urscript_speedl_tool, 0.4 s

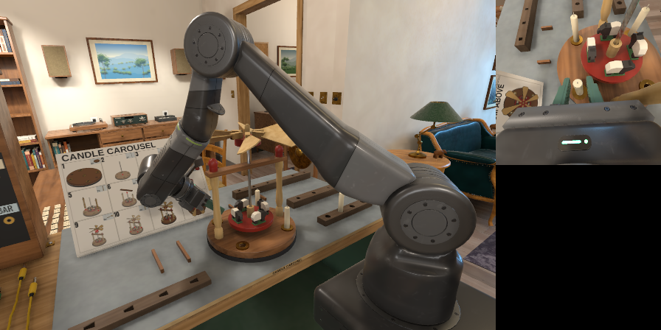R -109 367 728, 62 67 39, 53 0 -84, 30. Base. Camera 1319, -1 31 95, 100 4 0

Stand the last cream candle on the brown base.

speedl(in_tool([0.008, -0.028, -0.172, 0.00, 0.00, 0.00]), a=5)
rq_move(186)
set_base([0.000, 0.000, 0.000])
